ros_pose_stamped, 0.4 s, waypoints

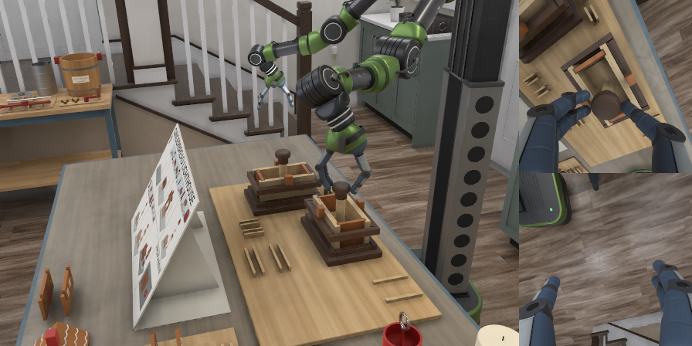R 569 -398 -15, 0 0 -100, 100 0 0, 126, tips 0 -75 146, 12 74 147, -12 74 147. L 480 723 160, 5 -3 -100, -91 42 -6, 42, tips 0 30 145, 12 -30 147, -12 -28 146. Base. Camera 680 1739 699, -1 -90 -44, -100 3 -4
right_pose: {position: {x: 0.5689, y: -0.3980, z: -0.0150}, orientation: {x: -0.707, y: -0.707, z: 0.002, w: 0.000}}
right_gripper: {position: 0.1261}
right_thumb: {thumb_x: 0.0000, thumb_y: -0.0748, thumb_z: 0.1456}
right_index: {index_x: 0.0115, index_y: 0.0736, index_z: 0.1467}
right_middle: {middle_x: -0.0115, middle_y: 0.0736, middle_z: 0.1467}
left_pose: {position: {x: 0.4804, y: 0.7229, z: 0.1601}, orientation: {x: -0.539, y: 0.842, z: -0.025, w: 0.015}}
left_gripper: {position: 0.0418}
left_thumb: {thumb_x: 0.0000, thumb_y: 0.0301, thumb_z: 0.1454}
left_index: {index_x: 0.0115, index_y: -0.0297, index_z: 0.1468}
left_middle: {middle_x: -0.0115, middle_y: -0.0280, middle_z: 0.1461}
base: {forward: 0.0000, left: 0.0000, turn_left: 0.000}

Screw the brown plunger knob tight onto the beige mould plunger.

right_pose: {position: {x: 0.5681, y: -0.3980, z: -0.0145}, orientation: {x: -0.707, y: -0.707, z: 0.001, w: 0.000}}
left_pose: {position: {x: 0.4785, y: 0.7234, z: 0.1614}, orientation: {x: -0.711, y: 0.703, z: -0.017, w: 0.013}}
left_thumb: {thumb_x: 0.0000, thumb_y: 0.0292, thumb_z: 0.1454}
left_index: {index_x: 0.0115, index_y: -0.0301, index_z: 0.1467}
left_middle: {middle_x: -0.0115, middle_y: -0.0292, middle_z: 0.1461}
base: {forward: 0.0006, left: -0.0003, turn_left: 0.000}
